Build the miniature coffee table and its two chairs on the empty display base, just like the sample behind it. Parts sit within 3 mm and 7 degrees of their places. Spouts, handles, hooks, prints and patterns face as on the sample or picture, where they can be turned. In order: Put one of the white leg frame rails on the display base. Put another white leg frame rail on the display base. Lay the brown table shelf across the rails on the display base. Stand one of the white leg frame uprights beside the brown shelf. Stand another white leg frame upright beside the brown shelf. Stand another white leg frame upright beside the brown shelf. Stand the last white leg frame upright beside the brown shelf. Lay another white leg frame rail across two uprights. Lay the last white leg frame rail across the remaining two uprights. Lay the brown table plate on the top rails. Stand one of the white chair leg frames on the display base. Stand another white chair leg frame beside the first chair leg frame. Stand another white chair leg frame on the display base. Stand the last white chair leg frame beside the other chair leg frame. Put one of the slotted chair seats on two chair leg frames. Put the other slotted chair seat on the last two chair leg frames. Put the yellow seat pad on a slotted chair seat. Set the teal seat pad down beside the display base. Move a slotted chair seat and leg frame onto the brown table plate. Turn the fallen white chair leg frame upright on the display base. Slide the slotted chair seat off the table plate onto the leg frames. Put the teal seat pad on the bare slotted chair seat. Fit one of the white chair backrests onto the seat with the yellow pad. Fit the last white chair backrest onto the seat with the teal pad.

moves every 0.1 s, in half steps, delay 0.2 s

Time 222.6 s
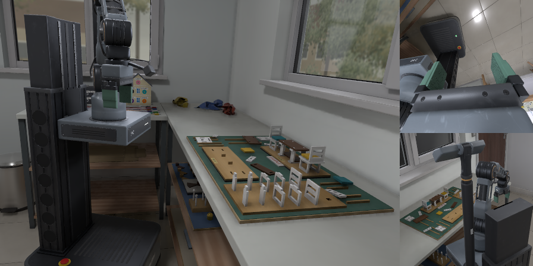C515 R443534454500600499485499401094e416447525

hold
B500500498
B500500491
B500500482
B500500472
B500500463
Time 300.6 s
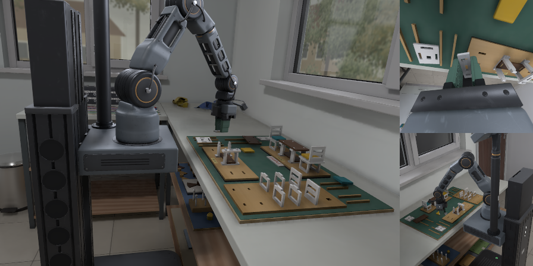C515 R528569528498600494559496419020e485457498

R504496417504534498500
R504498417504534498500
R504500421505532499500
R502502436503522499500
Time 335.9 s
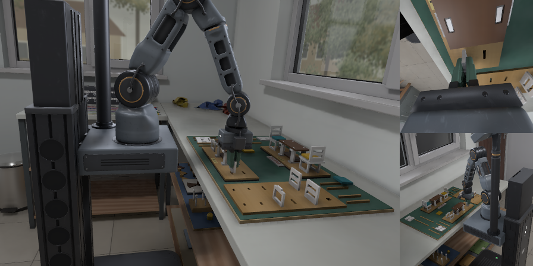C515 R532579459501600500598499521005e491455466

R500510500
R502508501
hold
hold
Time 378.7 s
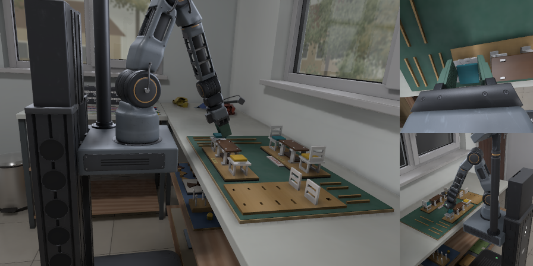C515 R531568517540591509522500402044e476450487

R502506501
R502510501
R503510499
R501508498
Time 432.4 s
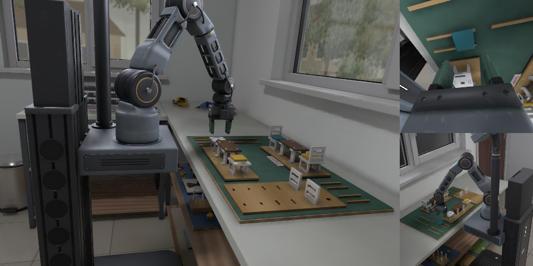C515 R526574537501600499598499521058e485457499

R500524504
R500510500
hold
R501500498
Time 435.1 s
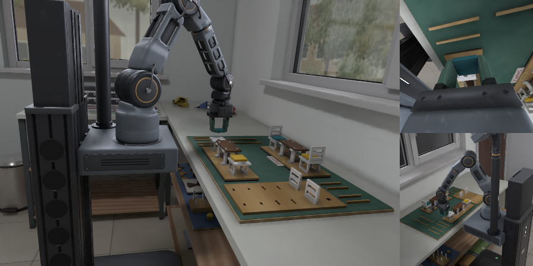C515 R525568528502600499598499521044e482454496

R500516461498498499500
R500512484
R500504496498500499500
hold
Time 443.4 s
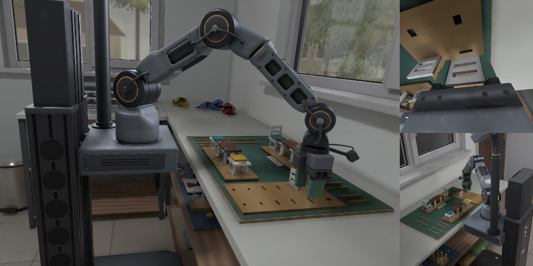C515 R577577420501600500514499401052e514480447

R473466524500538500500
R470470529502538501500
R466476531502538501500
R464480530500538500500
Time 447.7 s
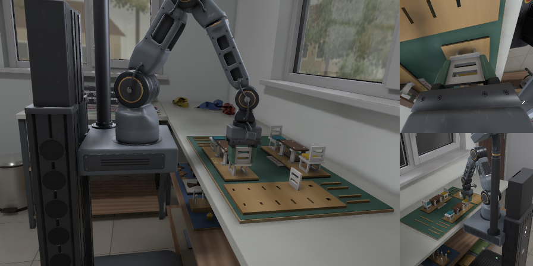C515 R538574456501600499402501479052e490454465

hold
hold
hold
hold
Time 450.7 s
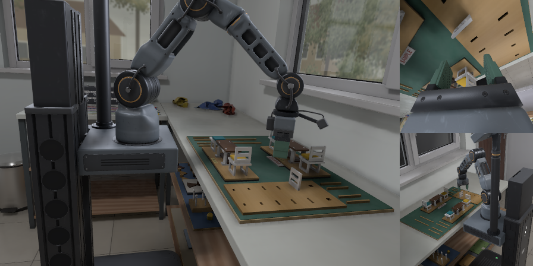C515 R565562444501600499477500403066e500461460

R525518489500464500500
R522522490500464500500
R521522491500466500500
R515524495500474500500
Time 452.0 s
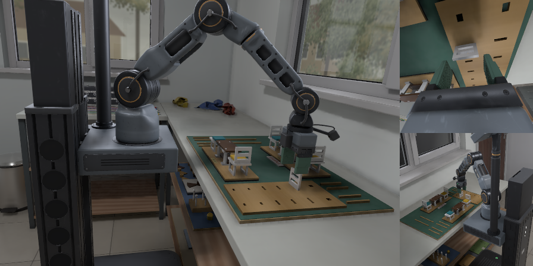C515 R573571440500600500521500402066e509469457

R500554500
R500558500
R500548500501500498460
R500534500501500498460
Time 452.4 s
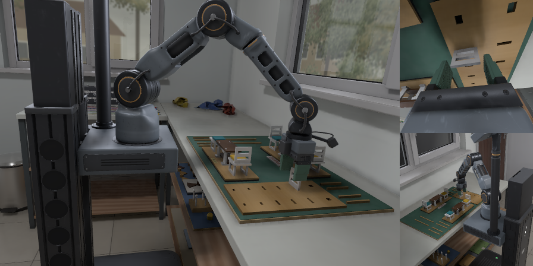C515 R574578440500600500521500402066e511473457

R500518500498500499460
hold
R500500500500500500460
R498498499500500500490
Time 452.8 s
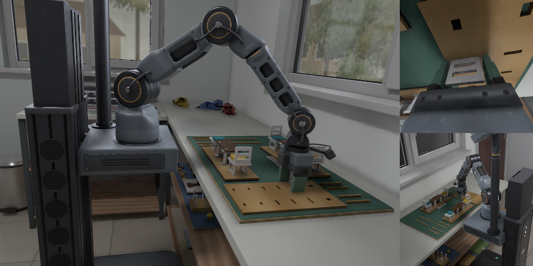C515 R574585440501600500521499402057e514477456

R500500500500500500490
R500500500500500500490
hold
hold
hold
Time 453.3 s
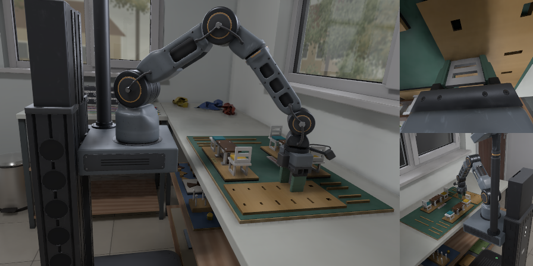C515 R574585440501600499521499402052e514477456

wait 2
R499484502
R496466507500498500500
R484454523500486500500
R474452541500474500500
R467458553502468501500
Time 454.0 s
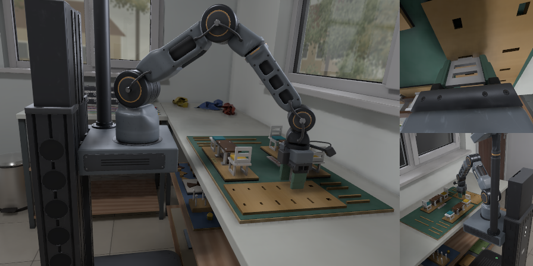C515 R573582441501600499522499402052e513474456

R464468560502464501500
R461476561502462501500
R460480562500462500500
R460482562500462500500
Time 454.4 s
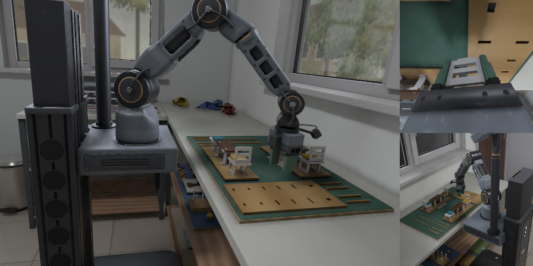C515 R567573451501600500543500410052e506466462

R459486564499462502500
R461488565502462501500
R461488565502462501500
R459488564502464501500
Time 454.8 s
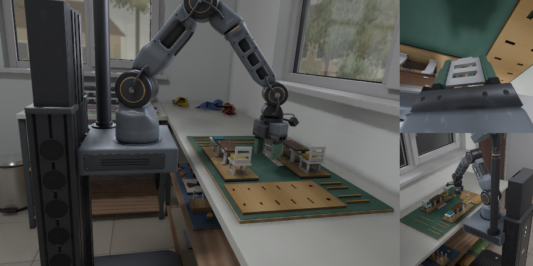C515 R558570464501600500566499425052e499459469

R459490564500464500500
R461492565500462500500
R461494565502462501500
R459494564502462501500
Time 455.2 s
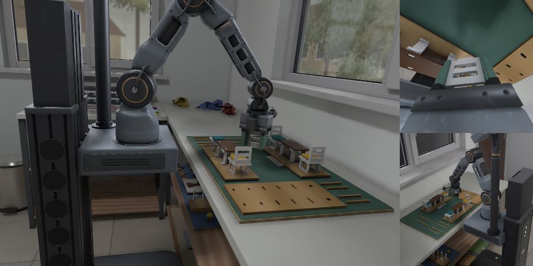C515 R550567478501600500584499446052e492455474

R459494564502462501500
R459494564500462500500
R459496564500462500500
R461498565502462501500
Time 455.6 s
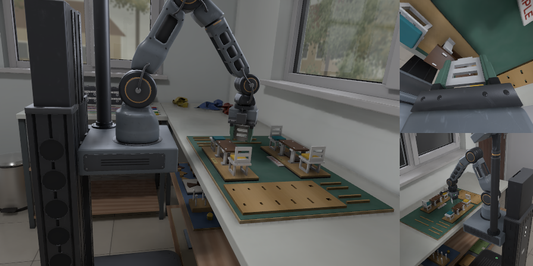C515 R541566492501600501596500472052e486453479

R461498565502464501500
R459498564503464499500
R459500564503464499500
R462504559500472500500
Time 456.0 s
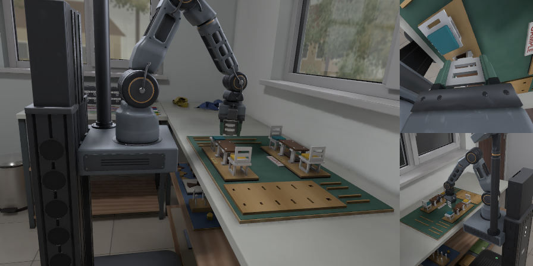C515 R531565508500600501600500503052e481451485

R468510551500482500500
R482520531
R494528510502498501500
R500522500
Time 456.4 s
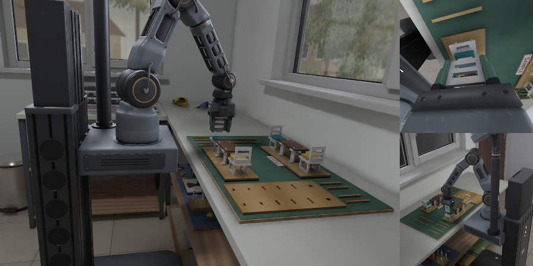C515 R524566519501600501598499520052e479451489

R501508498
hold
hold
R500508500
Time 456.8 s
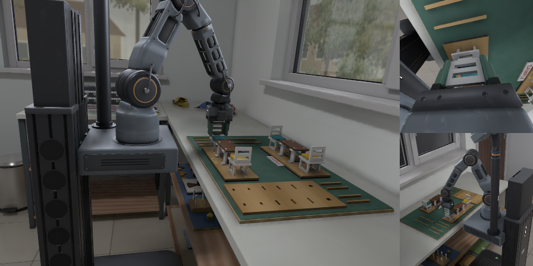C515 R523570520500600502598499521052e482453491

R500514500498500499500
R500514500
R500510500
R500510500
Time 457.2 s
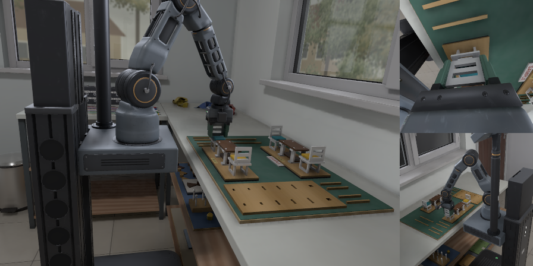C515 R523572520501600501598499521052e483453492

R500512500
R498514499
R498516496
hold
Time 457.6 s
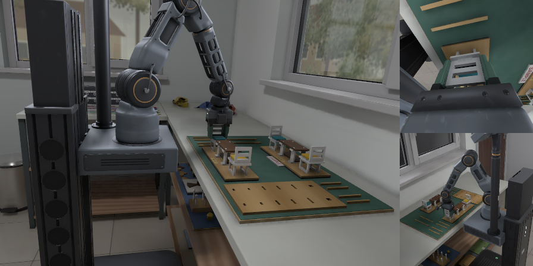C515 R524573521501600502598499521052e484454493

hold
R500506500499500502510
R500500500
hold
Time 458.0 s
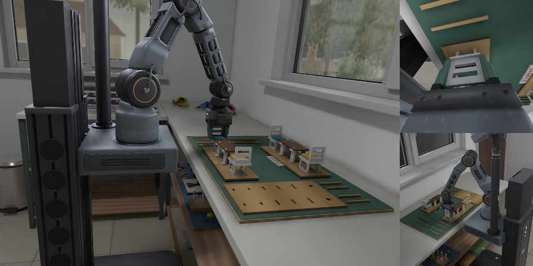C515 R523574520501600502598499521052e484454493

R500500500
hold
hold
hold
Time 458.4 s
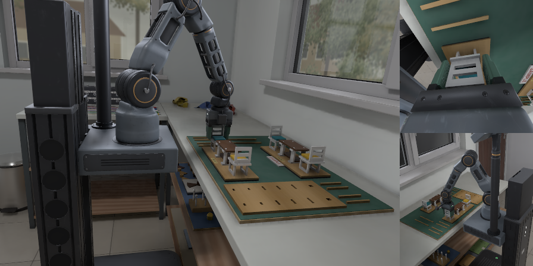C515 R523574521500600501598500521062e484454493

hold
R501482498
R501458498500500500533
R498428499
R495406501
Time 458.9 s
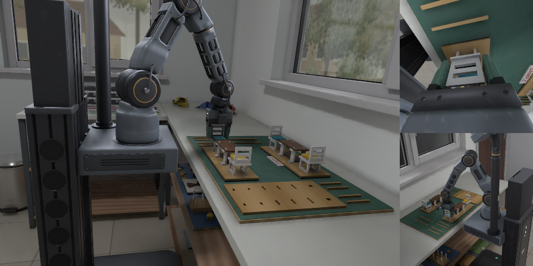C515 R524573520500600501598500521062e483454492

R481396505
R463400509498500499500
R438418515
R421440517
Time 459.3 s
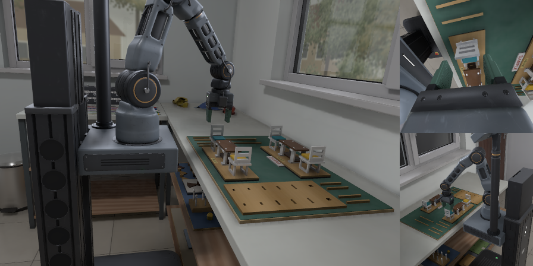C515 R522554521500600501598499521069e470448484

R429468515
R450490511
R475502507
hold
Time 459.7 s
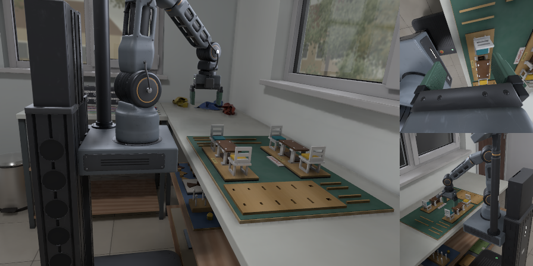C515 R508541524501600501598498521094e456445474

hold
hold
hold
hold
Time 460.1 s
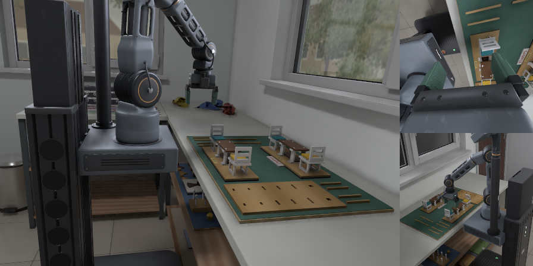C515 R505541525501600501598499521094e455445473

hold
hold
hold
hold
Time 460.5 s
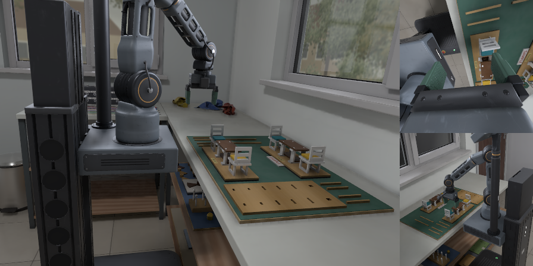C515 R505541525501600501598499521094e455445473

hold
hold
hold
hold
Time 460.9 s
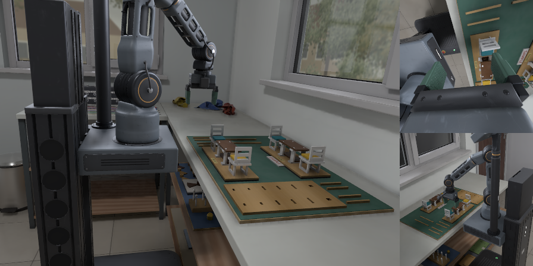C515 R505541525501600501598499521094e455445473

done
